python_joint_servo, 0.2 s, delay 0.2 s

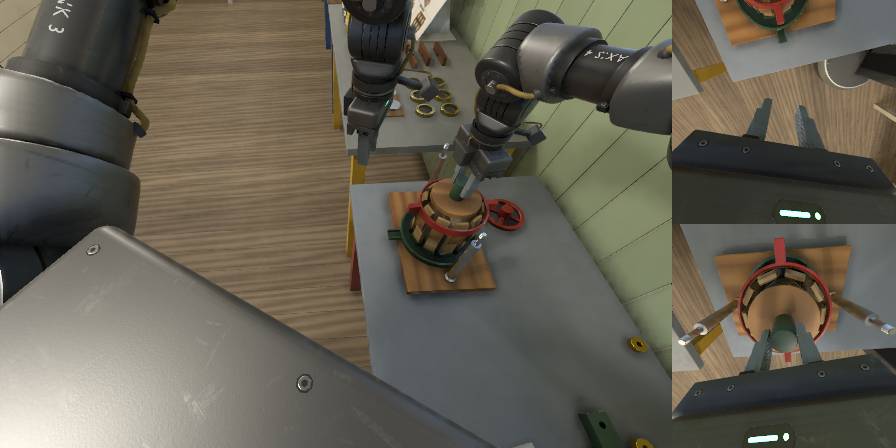R joints 104 -10 -123 55 -68 31 -153, 616 -10 223, 0 0 -100, -76 -65 0, 33. L joints 120 23 -115 104 -70 23 85, 519 182 312, 0 -1 -100, -99 -10 0, 34. Torso joints 738. Base. Camera 114 34 682, 50 27 -82, 47 -88 0
right.servo_j([1.818, -0.182, -2.139, 0.966, -1.186, 0.537, -2.664])
right.gripper.move(0.033)
left.servo_j([2.088, 0.404, -2.014, 1.814, -1.224, 0.409, 1.478])
left.gripper.move(0.034)
torso.move(0.738)
base.move(0.000, 0.000, 0.000)

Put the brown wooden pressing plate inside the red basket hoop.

right.servo_j([1.744, -0.188, -2.165, 0.942, -1.137, 0.495, -2.658])
right.gripper.move(0.000)
left.servo_j([2.089, 0.404, -2.013, 1.815, -1.224, 0.409, 1.480])
